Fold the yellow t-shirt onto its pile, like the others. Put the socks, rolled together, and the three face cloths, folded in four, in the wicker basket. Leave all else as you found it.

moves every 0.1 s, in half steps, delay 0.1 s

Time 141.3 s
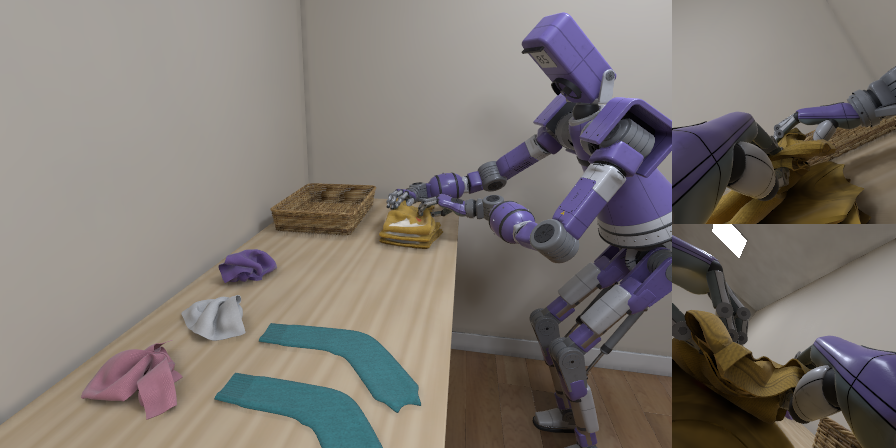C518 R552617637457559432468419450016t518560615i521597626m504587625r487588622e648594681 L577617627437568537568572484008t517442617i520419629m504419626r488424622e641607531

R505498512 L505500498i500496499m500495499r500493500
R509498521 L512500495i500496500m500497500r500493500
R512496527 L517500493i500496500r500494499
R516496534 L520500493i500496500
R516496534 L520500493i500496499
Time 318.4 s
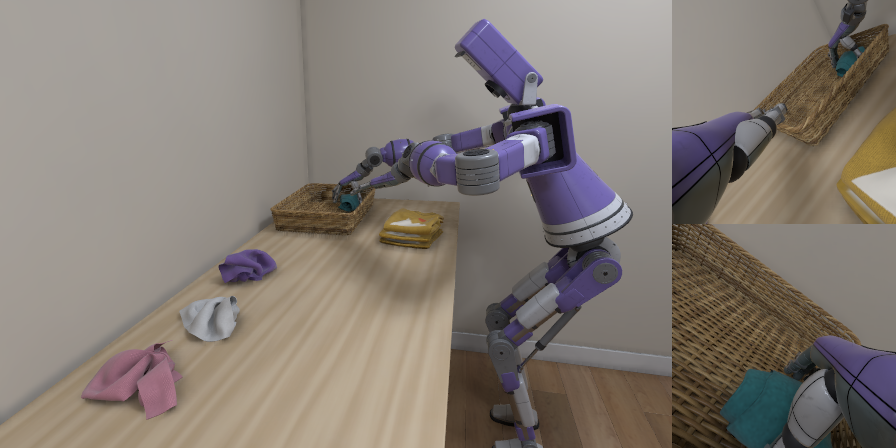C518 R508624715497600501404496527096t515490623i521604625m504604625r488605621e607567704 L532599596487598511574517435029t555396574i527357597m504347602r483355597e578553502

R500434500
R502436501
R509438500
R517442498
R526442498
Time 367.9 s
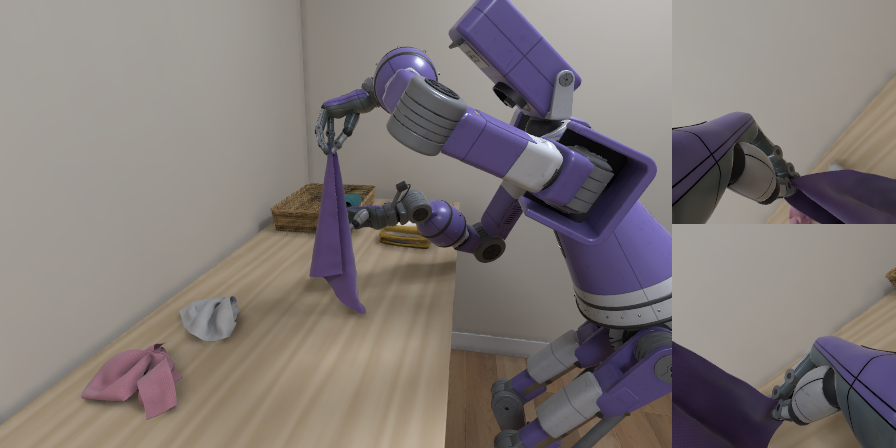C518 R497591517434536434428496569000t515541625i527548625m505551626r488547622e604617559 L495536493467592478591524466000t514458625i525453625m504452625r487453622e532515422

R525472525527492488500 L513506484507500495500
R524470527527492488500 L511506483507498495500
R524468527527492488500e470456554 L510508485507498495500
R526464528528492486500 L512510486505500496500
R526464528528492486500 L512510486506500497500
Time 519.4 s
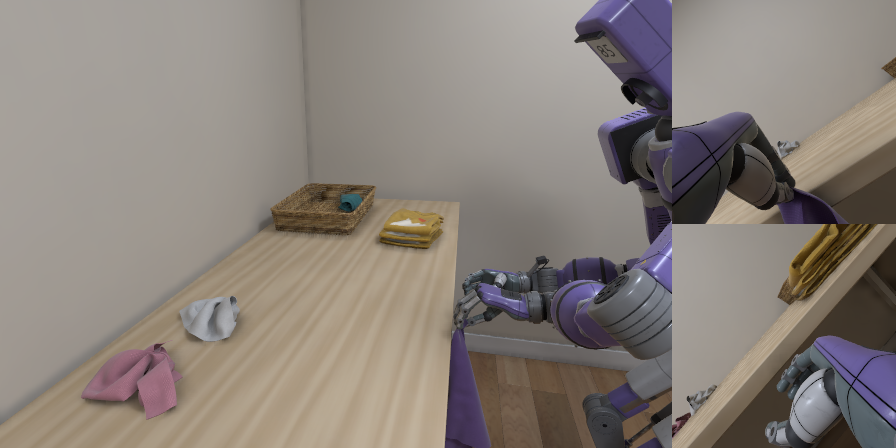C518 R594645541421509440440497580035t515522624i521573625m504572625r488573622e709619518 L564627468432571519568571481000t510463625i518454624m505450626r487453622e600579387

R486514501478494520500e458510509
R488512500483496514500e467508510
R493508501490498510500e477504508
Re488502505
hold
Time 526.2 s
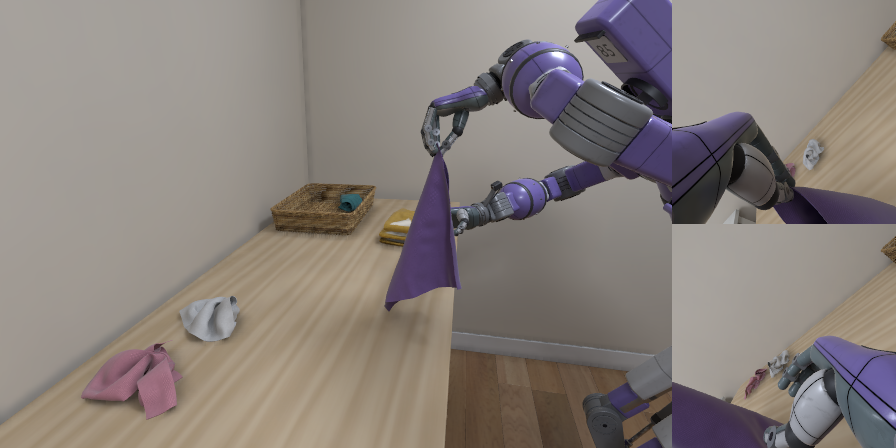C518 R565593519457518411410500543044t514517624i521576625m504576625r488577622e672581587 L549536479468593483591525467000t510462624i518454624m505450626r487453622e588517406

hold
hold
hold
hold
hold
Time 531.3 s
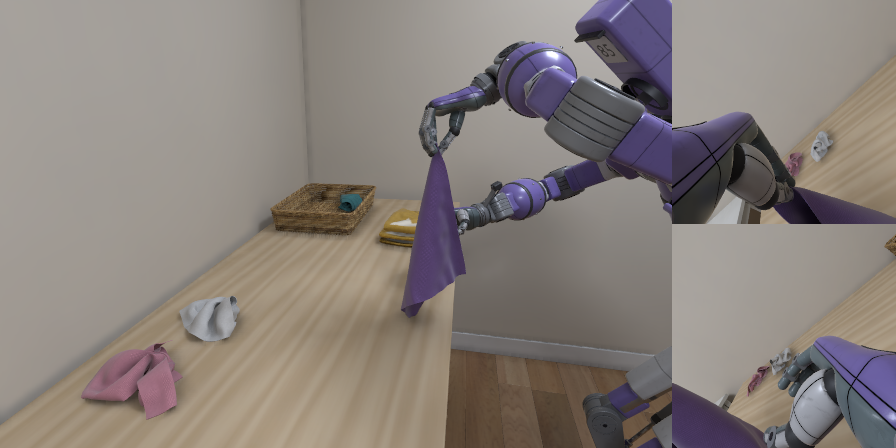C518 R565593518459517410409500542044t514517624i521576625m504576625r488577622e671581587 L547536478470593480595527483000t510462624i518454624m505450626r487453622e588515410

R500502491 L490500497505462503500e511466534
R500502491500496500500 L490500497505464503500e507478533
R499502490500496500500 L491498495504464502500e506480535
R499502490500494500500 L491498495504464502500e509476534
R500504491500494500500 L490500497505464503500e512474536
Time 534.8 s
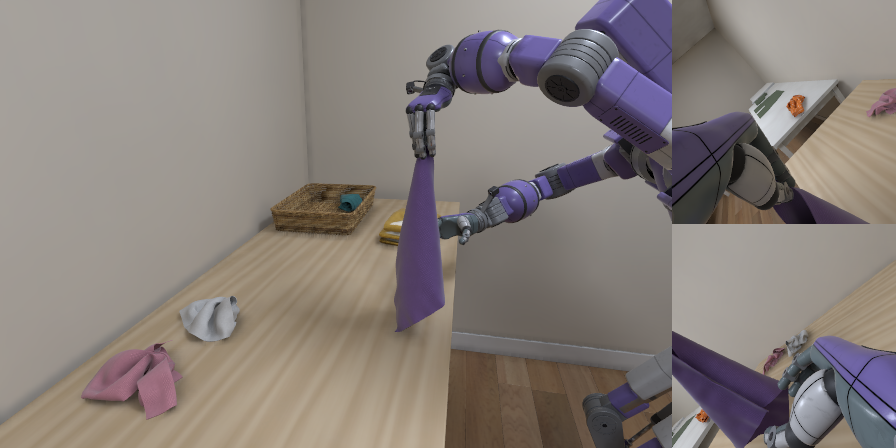C518 R566596508473517405404500528044t514517624i521576625m504576625r488577622e664579586 L539536474494596473551526582000t510462624i518454624m505450626r487453622e598499446

hold
hold
hold
hold
R496500495500504500500t501504500i500497500m500497500r500496500
R490502492500512500500t501506500i500495500m500495500r500494500
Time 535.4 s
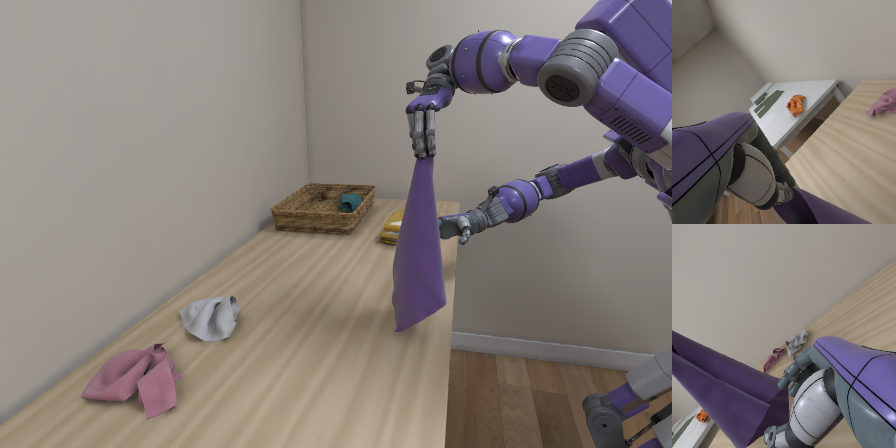C518 R566596508473517405404500528044t514517624i521576625m504576625r488577622e664579586 L539536474494596473551526582000t510462624i518454624m505450626r487453622e598499446

R484502487500520500500
R480502482500528500500t500504500i500495500m500495500r500494499
R478502479500530500500t500503500i500495500m500495500
R478502477500532500500t500503500r500497500
R478502474500528500500t500504500m500499500e486554447
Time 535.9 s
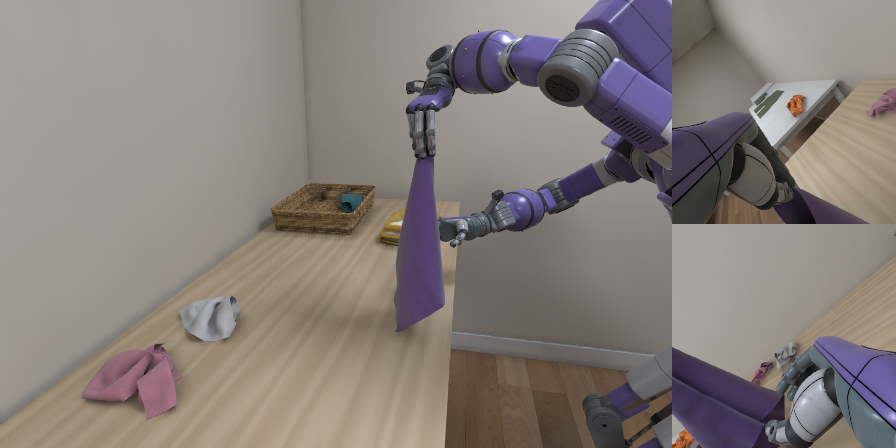C518 R561596505456517412411500545030t515524624i521569625m504569625r488569621e664591579 L539536474494596473551526582000t510462624i518454624m505450626r487453622e598499446

R478504470500524500500t500501500m500499500
R475504466500518500500t500504500i500497500m500499500
R477506467500510500500t499500500i500500501m500499500
R480504466i500501500
R485504465500502500500t500498500m500501500 L500500500
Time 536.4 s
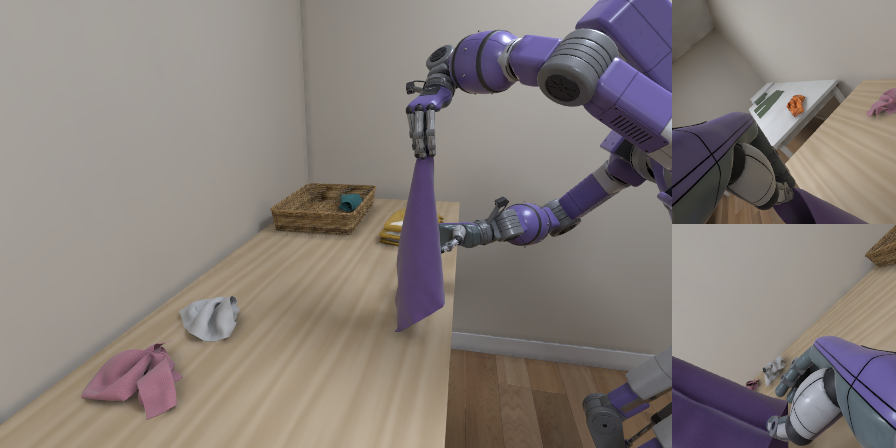C518 R554597498440517422421500561023t515528624i521566626m504567625r488568622e660602566 L539536474494596473551526582000t510462624i518454624m505450626r487453622e598499446

R488504464t500499500
R488506464e480510473
R491506470
R496502477
R500502488
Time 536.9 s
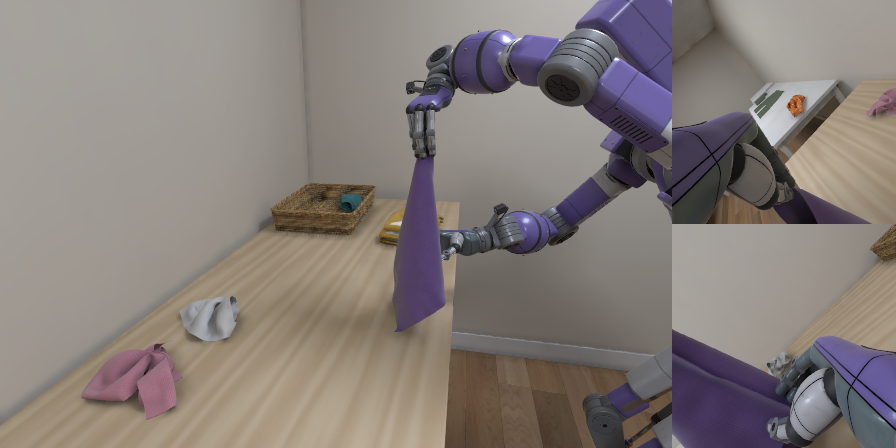C518 R551598489440517422421500561026t515526624i521568625m504568625r488568622e655605559 L539536474494596473551526582000t510462624i518454624m505450626r487453622e598499446

hold
hold
hold
hold
hold
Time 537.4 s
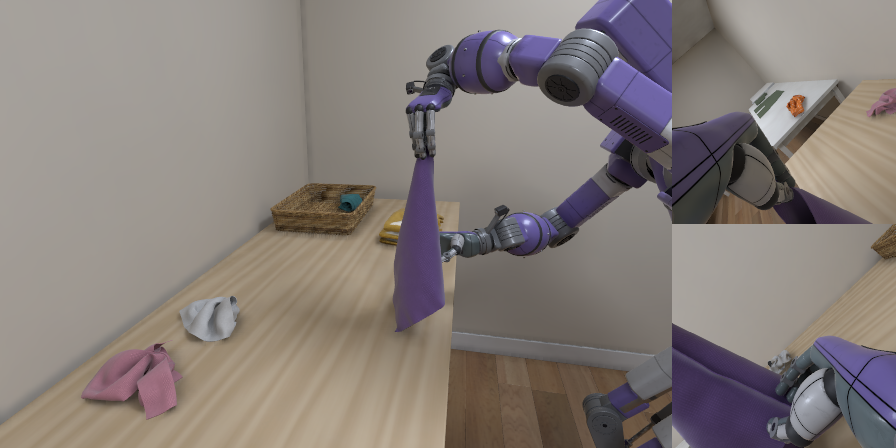C518 R551598488440517422421500561026t515526624i521568625m504568625r488568622e654606557 L539536474494596473551526582000t510462624i518454624m505450626r487453622e598499446

hold
hold
hold
hold
hold
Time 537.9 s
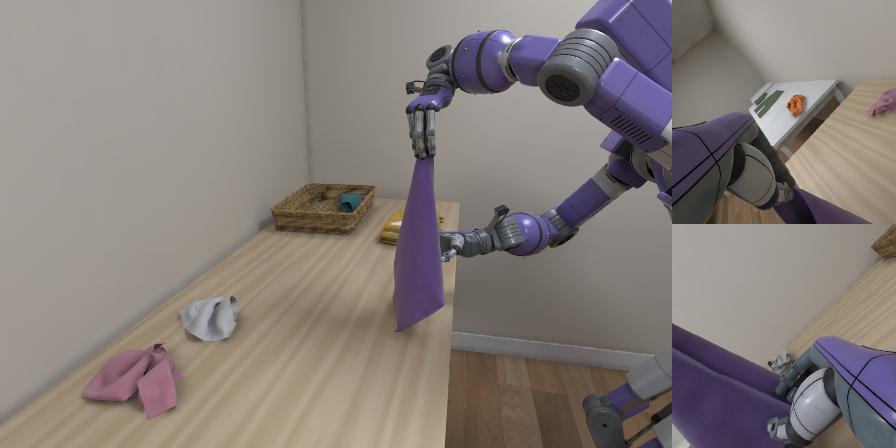C518 R551598488440517422421500561026t515526624i521568625m504568625r488568622e654606557 L539536474494596473551526582000t510462624i518454624m505450626r487453622e598499446

hold
hold
hold
hold
R498500499t500502500i500497500m500498500r500497500
R496500498t500505500i500495500m500495500r500494500
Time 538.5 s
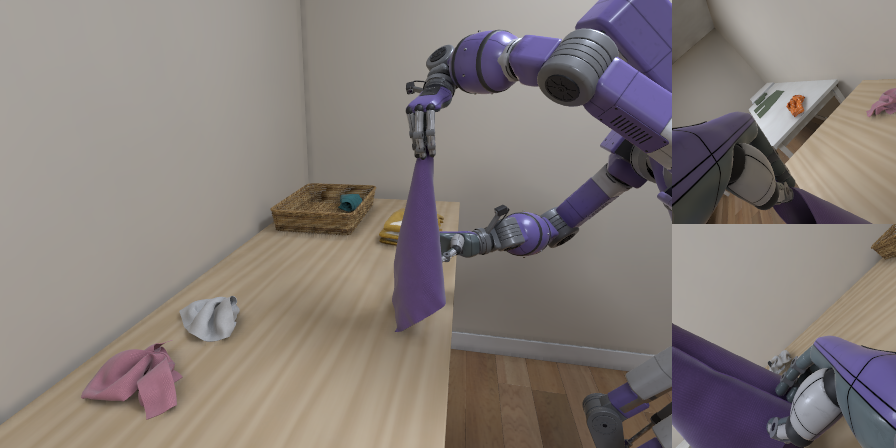C518 R551598488440517422421500561026t515526624i521568625m504568625r488568622e654606557 L539536474494596473551526582000t510462624i518454624m505450626r487453622e598499446

R496500495i500495500
R496500495t500504500i500495500m500495500r500494500
Rt500504500i500495500m500495500r500494500
Rt500504500i500495500m500495500r500494500
Rt500504500i500495500m500495500r500494500
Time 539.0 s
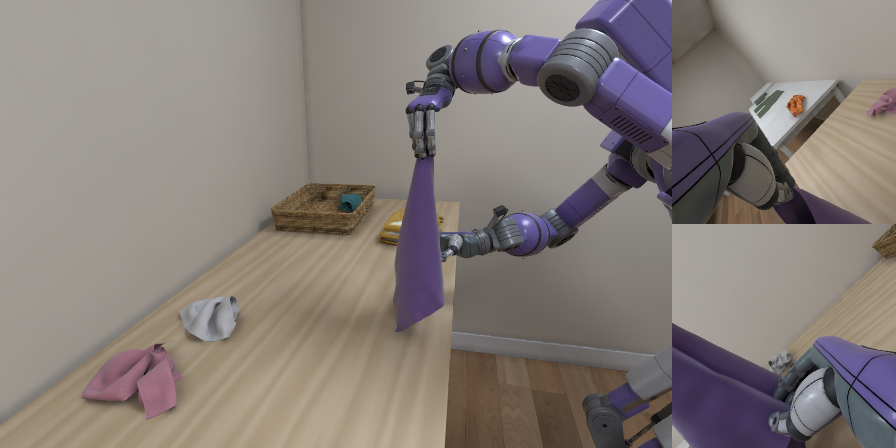C518 R550598487440517422421500561012t515533624i521560626m504560625r488559622e653606556 L539536474494596473551526582000t510462624i518454624m505450626r487453622e598499446

Rt500504500i500495500m500495500r500494500
Rt500504500i500494500m500495500r500494500
Rt500504500i500494500m500495500r500494499
Rt500504500i500494499m500495500r500495499
Rt500505500i500494498m500495500
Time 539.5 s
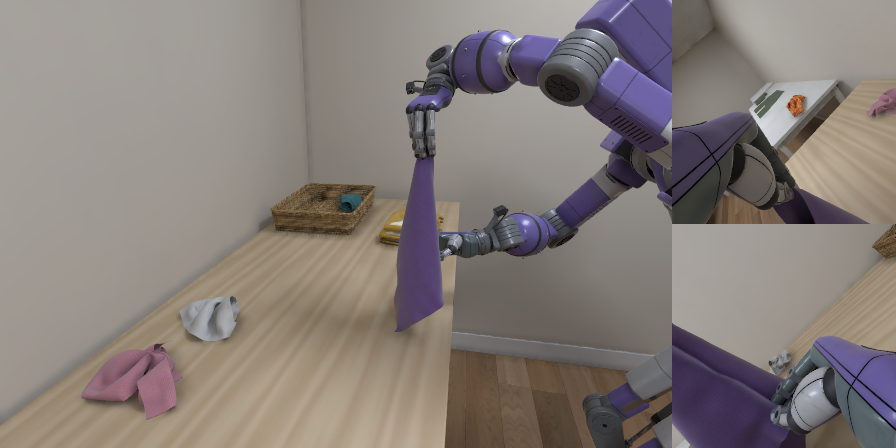C518 R550598487440517422421500561001t515537625i521553626m504553626r488549622e653606556 L539536474494596473551526582000t510462624i518454624m505450626r487453622e598499446

Rt500507499m500494499r500498500
Rt500508497i499494498m501497498
Rt501517494i498489496m501495497
Rt502525490i498485494m501493496
Rt503526490i498484494
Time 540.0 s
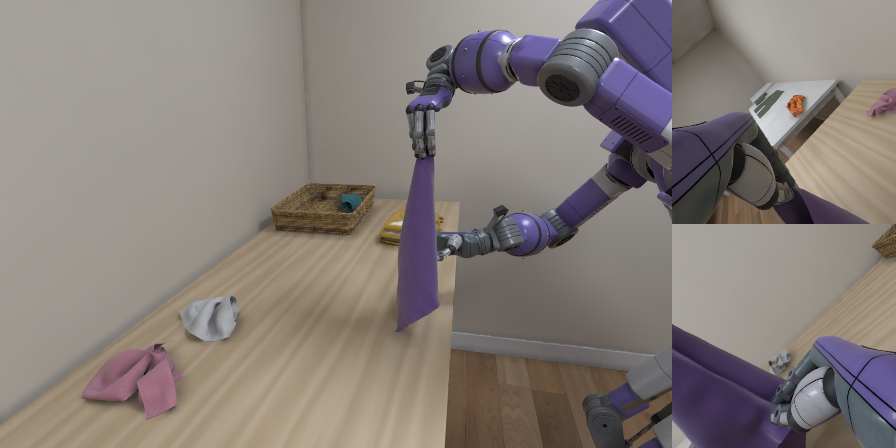C518 R550598487440517422421500561000t515537625i521551626m504551626r488547621e653606556 L539536474494596473551526582000t510462624i518454624m505450626r487453622e598499446

hold
Rm501493496
Ri493489495
hold
Ri494488495
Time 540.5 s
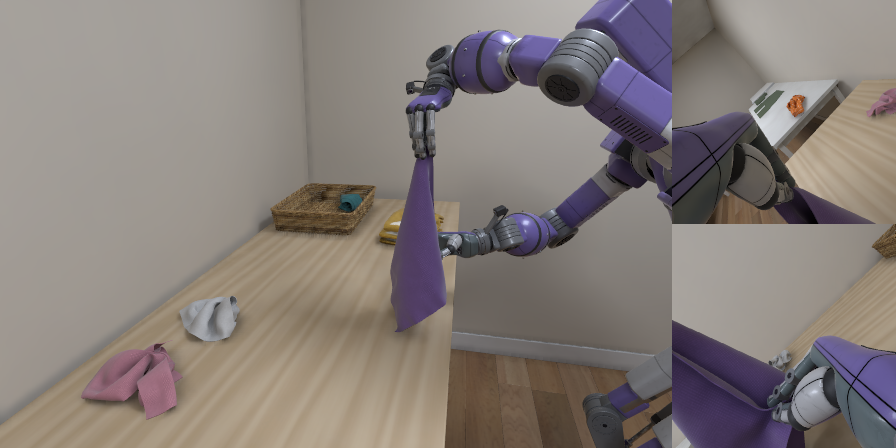C518 R550598487440517422421500561000t514541624i524549625m504550625r488547621e653606556 L539536474494596473551526582000t510462624i518454624m505450626r487453622e598499446

Rt504522491i497486494
hold
Ri499485494
hold
hold
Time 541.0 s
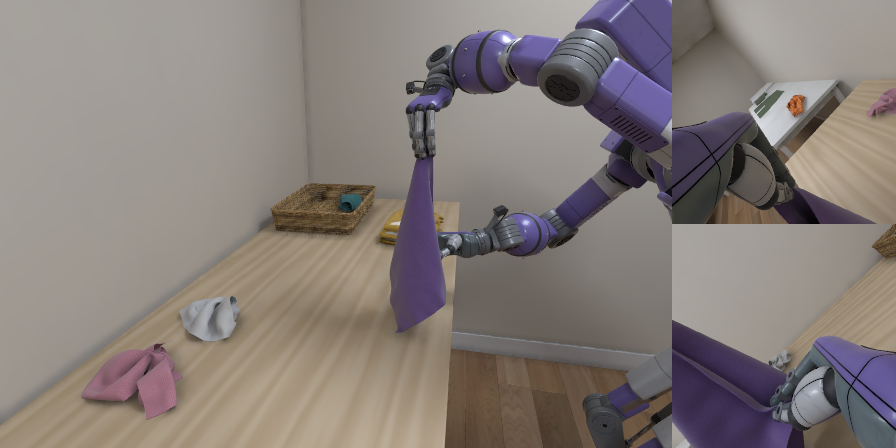C518 R550598487440517422421500561000t514540625i522550625m504550625r488547621e653606556 L539536474494596473551526582000t510462624i518454624m505450626r487453622e598499446

hold
hold
hold
hold
hold
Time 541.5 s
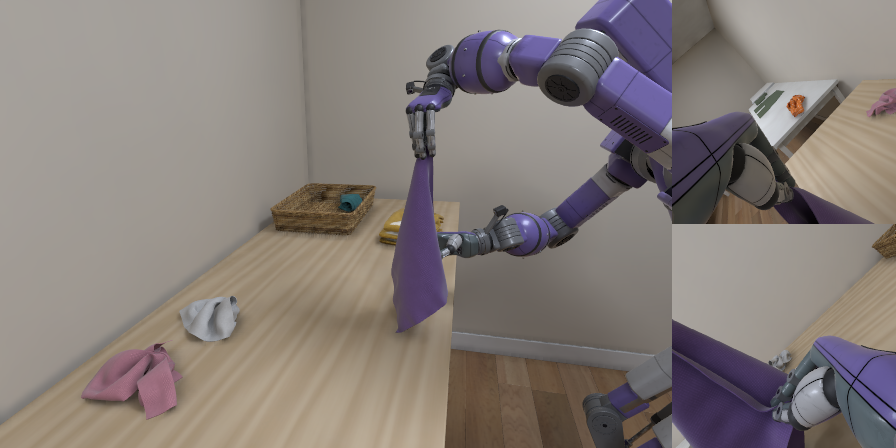C518 R550598487440517422421500561000t514540625i521549625m504549625r488547621e653606556 L539536474494596473551526582000t510462624i518454624m505450626r487453622e598499446

hold
hold
hold
hold
hold
hold
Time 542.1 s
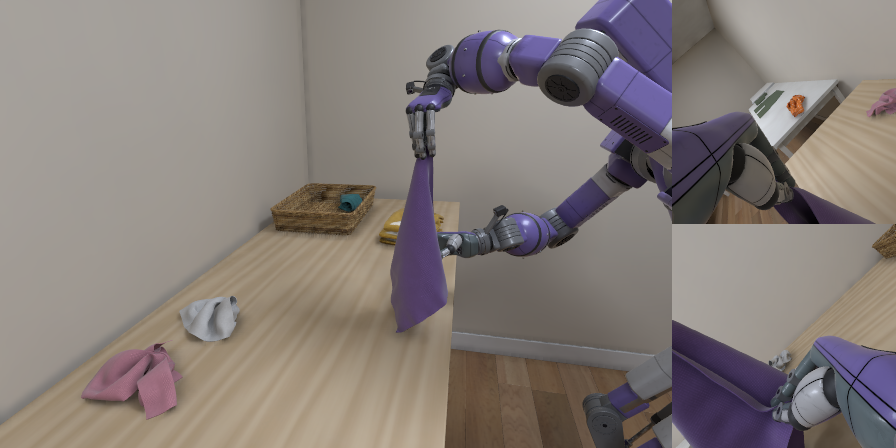C518 R550598487440517422421500561000t514540625i521549625m504549625r488547621e653606556 L539536474494596473551526582000t510462624i518454624m505450626r487453622e598499446

hold
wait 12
R497494510506496501500 L503496504501508503500
R491488520513494501500 L507494508501516507500
R488482534521490500500 L512490511500522512500
R483478543527486501500 L516490516500528512500
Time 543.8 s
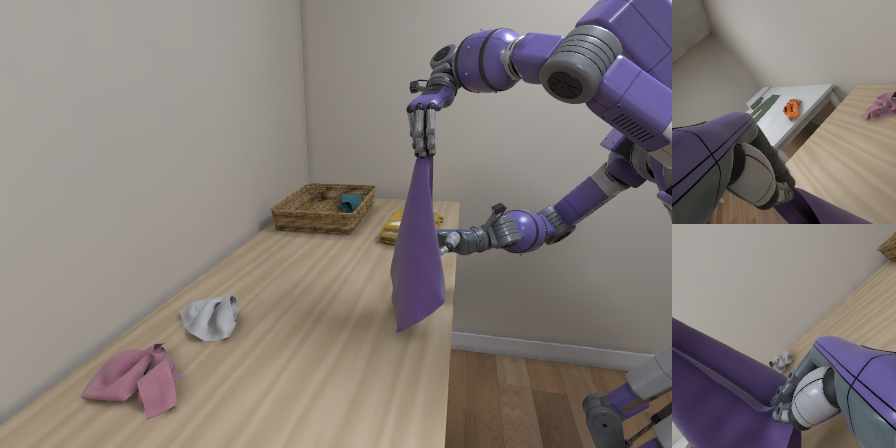C518 R549597489441521422420497560000t514540625i521549625m504549625r488547621e652603560 L540535475490596474555527579000t510462624i518454624m505450626r487453622e599497444

R479472550530484500500 L519488515501532514500
R477472554532486499500 L519492515501534514500
R478472552530486500500e477404558 L520494513501534514500e503490454
R478472552530484500500e479400550 L520494513499534513500e500494454
R476470553530484500500 L520496513501532514500
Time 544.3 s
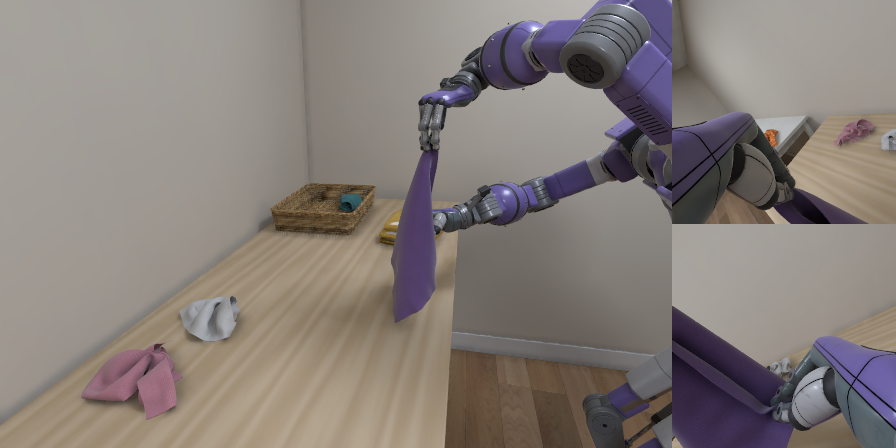C518 R544592501451540423413483546000t514541624i521549625m504550625r488547621e646583575 L544533479471594480571535561000t510462624i518454624m505450626r487453622e601492433

R476468553531486501500 L523500512501532514500
R476468553531486501500 L524504511499534513500e499502456
R475468550530486498500 L524504511499534513500e490514456
R472466551530486498500 L523508512501532514500e483522456
R473466549530484500500 L523510512501532514500e481526460
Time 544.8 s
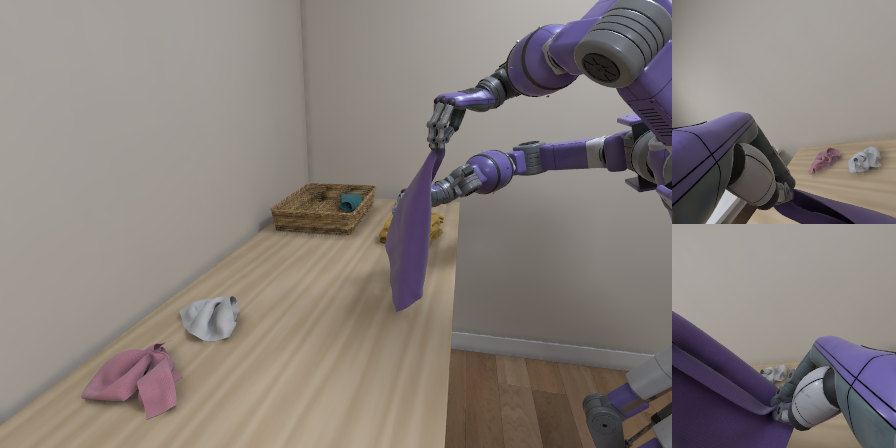C518 R538584515461560430408472528000t513541624i521549625m504550625r488547621e641557583 L549533483455589491581545537000t510462625i518455624m505450626r487453622e601492422

R476466544530486500500 L521512512501530514500e481528464
R477468542527488501500 L519514511500530512500e482530467
R477468542527488501500 L518516512500530512500e481534469
R476464548530488500500e473378424 L519520515499532513500e478540470
R477460547532488499500e483424443 L520522518501532514500e481538472
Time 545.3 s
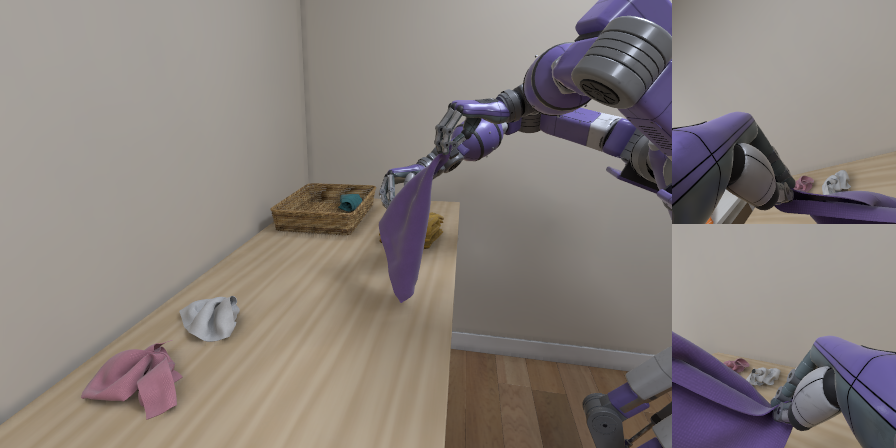C518 R532577526468575442406466509000t513541624i521549625m504550625r488547621e635522575 L554536487443582506582555515000t510463625i518455624m505450626r487453622e596499413

R480466544532486499500e490468469 L519524520501532514500e482538470
R481470542530486498500e490486481 L516524520501532514500e481544472
R480470541530486498500e488490480 L515528522501534514500e483546473
R480470537531486501500e486492479 L514528521501534514500
R483472534531486501500e486496481 L513530523499534513500
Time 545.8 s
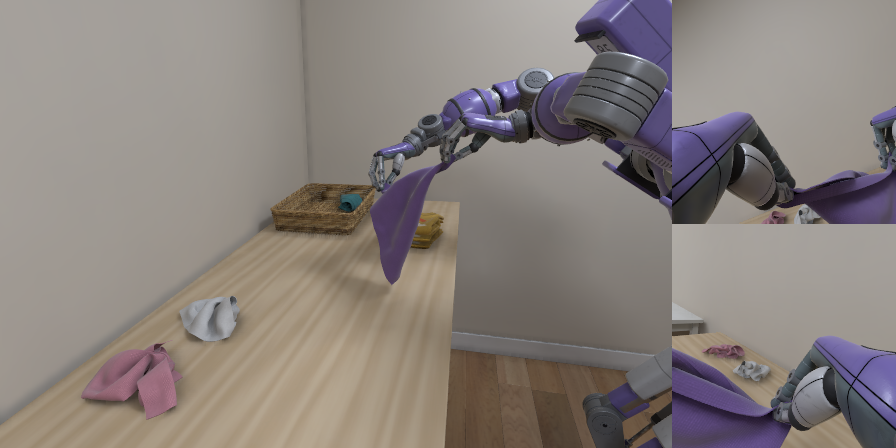C518 R527567539474588461407467487000t513541624i521549625m504550625r488547621e632511565 L558542493437574524575566492000t510463625i518455624m505450626r487453622e591510406

R486470533531486501500e487498482 L513528526499534513500
R486472533531486501500e485502482 L511530526501534514500
R485474531530486500500e482508483 L508528527501534514500
R485476531530486500500e485510482 L508526527501534514500
R488480530530486500500e481514485 L505528528500534516500
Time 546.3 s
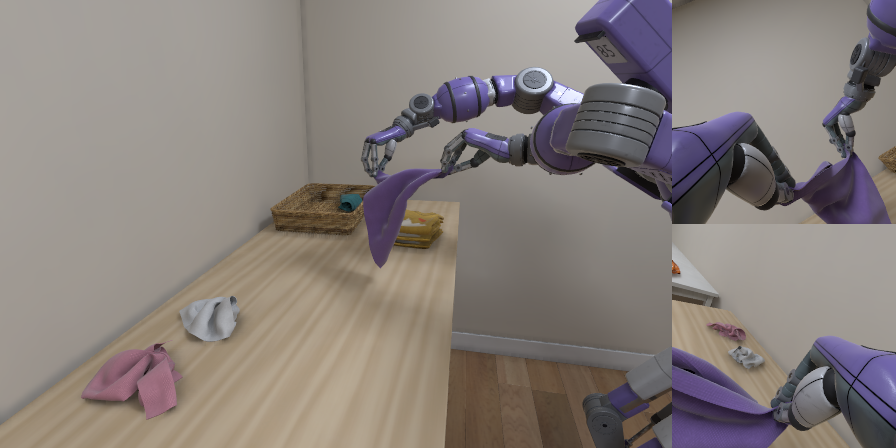C518 R523560548477596483410472467000t513541624i521549625m504550625r488547621e628511561 L561549500438566544560575472000t509463625i518455623m505450626r487453622e589519400

R490480531531486501500e483514486 L504528530500534516500
R492482527527488501500e484514487 L503524527499530513500
R494486519520490502500 L501518519500524509500
R495492513513492501500 L499512513500516504500
L500506504501508503500
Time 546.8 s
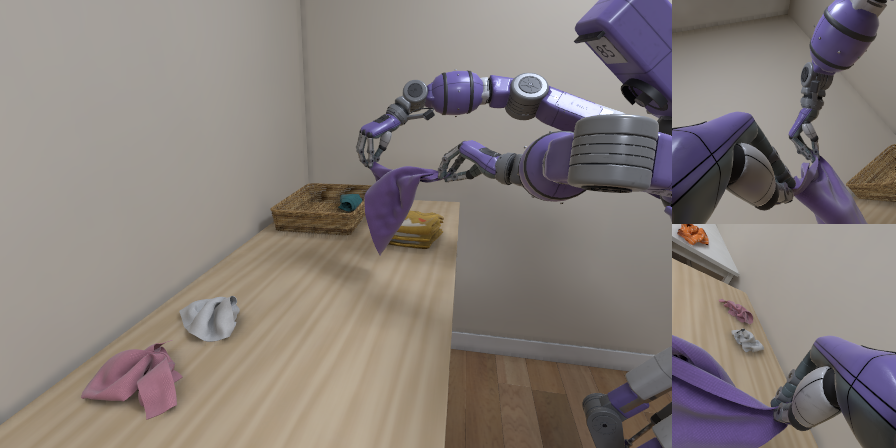C518 R521556556477597503415482451000t513541624i521549625m504550625r488547621e624515557 L563554508445558560540581458000t509463625i518455623m505450626r487453622e588527396

R499500502502500501500
hold
L498500499
hold
hold
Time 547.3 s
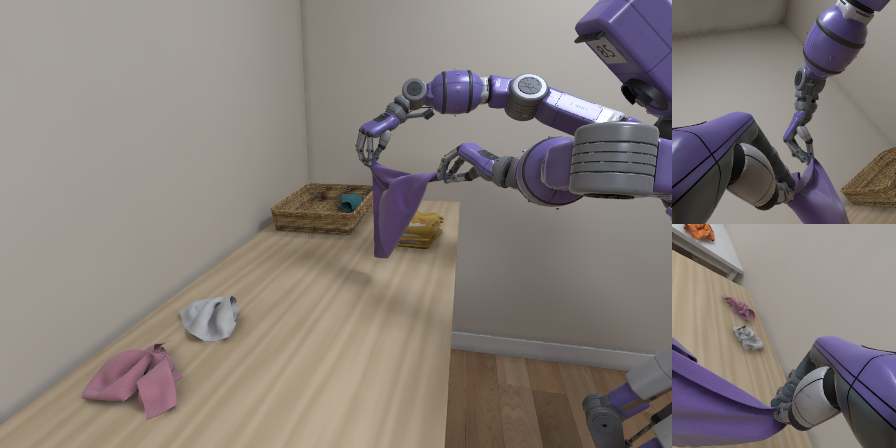C518 R520555557477597506416483449000t513541624i521549625m504551625r488547621e623515557 L563555508446557562537582457000t509463625i518455623m505450626r487453622e588529396

hold
hold
hold
hold
hold
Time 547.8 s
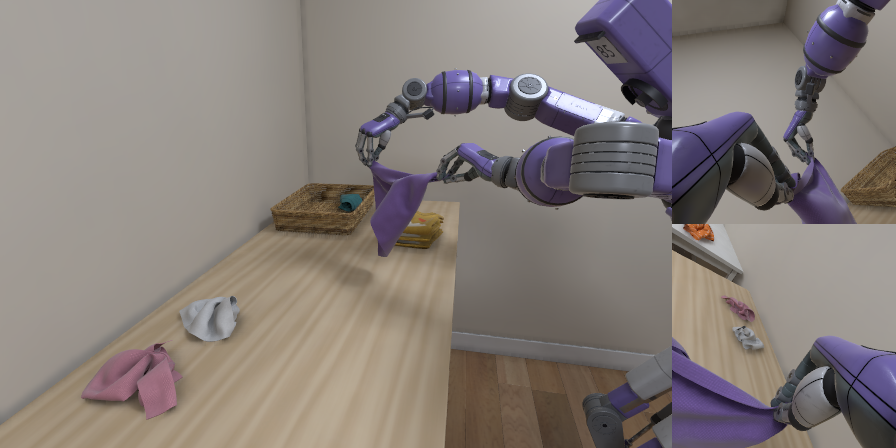C518 R520555557477597506416483449000t513540624i521549625m504551625r488547621e623515557 L563555508446557562538582457000t509463625i518455623m505450626r487453622e588529396

hold
hold
hold
hold
hold
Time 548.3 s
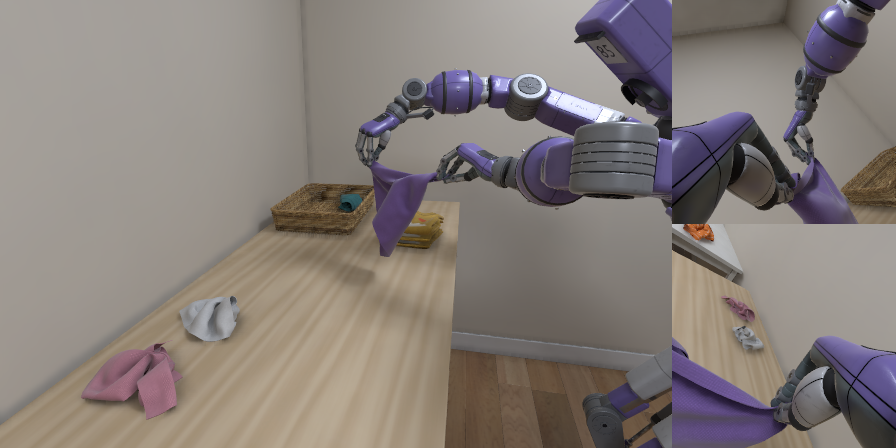C518 R520555557477597506416483449000t513540624i521549625m504551625r488547621e623515557 L563555508446557562538582457000t509463625i518455623m505450626r487453622e588529396

hold
hold
hold
hold
hold
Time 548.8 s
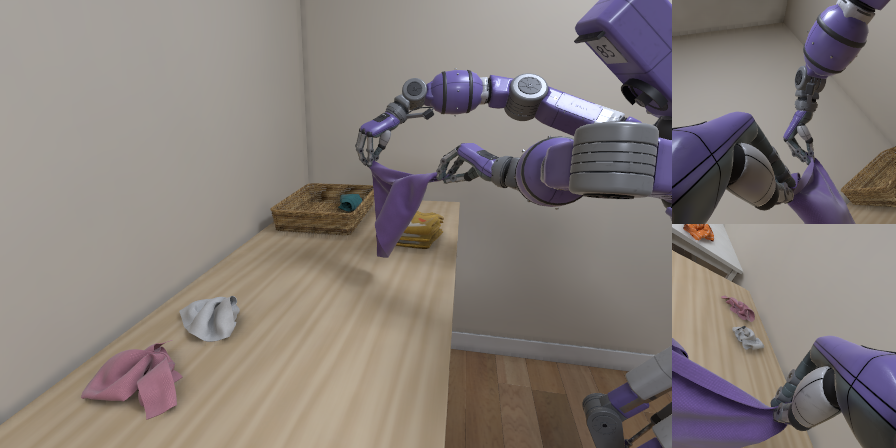C518 R520555557477597506416483449000t513540625i521549625m504551625r488547621e623515557 L563555508446557562538582457000t509463625i518455623m505450626r487453622e588529396

hold
hold
hold
hold
hold
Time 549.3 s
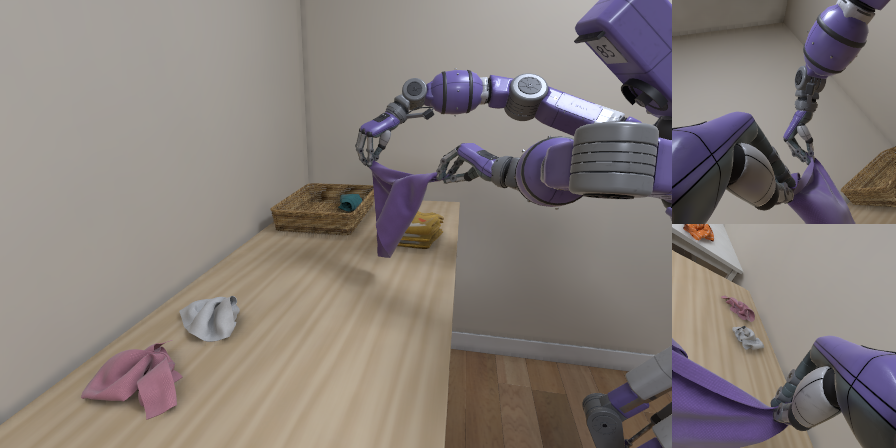C518 R520555557477597506416483449000t513540625i521549625m504551625r488547621e623515557 L563555508446557562538582457000t509463625i518455623m505450626r487453622e588529396

hold
hold
hold
hold
hold
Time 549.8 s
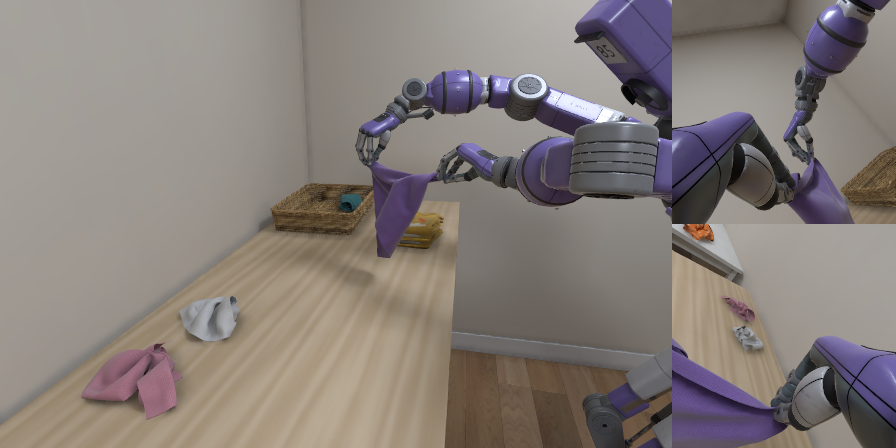C518 R520555557477597506416483449000t513540625i521549625m504551625r488547621e623515557 L563555508446557562538582457000t509463625i518455623m505450626r487453622e588529396

hold
hold
hold
hold
hold
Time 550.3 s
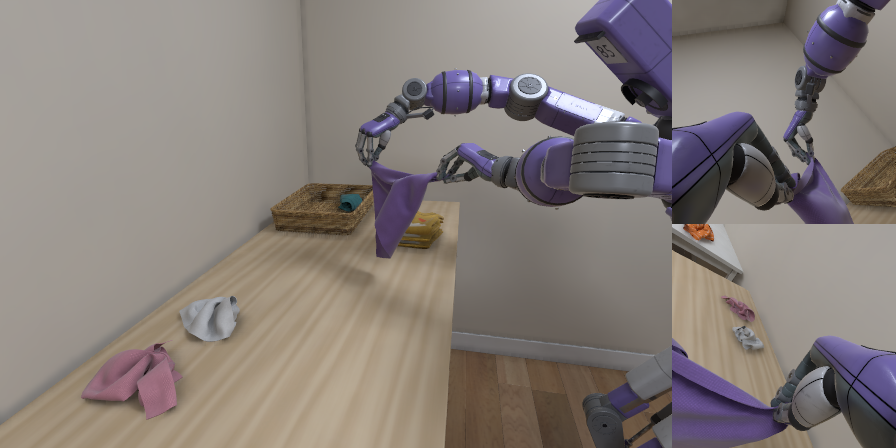C518 R520555557477597506416483449000t513540625i521549625m504551625r488547621e623515557 L563555508446557562538582457000t509463625i518455623m505450626r487453622e588529396

hold
hold
hold
hold
hold
